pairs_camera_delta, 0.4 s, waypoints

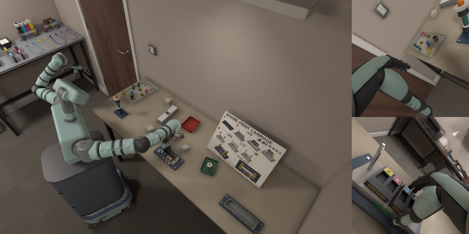R -69 231 1502, 2 68 74, -69 54 -48, 64, tips 12 1 105, 18 77 106, 3 78 105. L -726 -318 1726, 1 67 74, -87 37 -32, 81, tips 13 10 103, 18 -89 104, 3 -90 105. Base. Camera 1314, -1 -67 -74

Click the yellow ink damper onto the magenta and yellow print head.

R: position x=-1 y=-71 z=-79 rotation rx=+0.5 ry=-0.3 rz=+0.3 grip=-1 thumb thumb_x=+0 thumb_y=+0 thumb_z=+0 index index_x=+0 index_y=+0 index_z=+0 middle middle_x=+0 middle_y=-1 middle_z=+0 | L: position x=+0 y=+0 z=+0 rotation rx=-0.1 ry=+0.0 rz=+0.0 | base forward=+0 left=+0 turn_left=+0.0
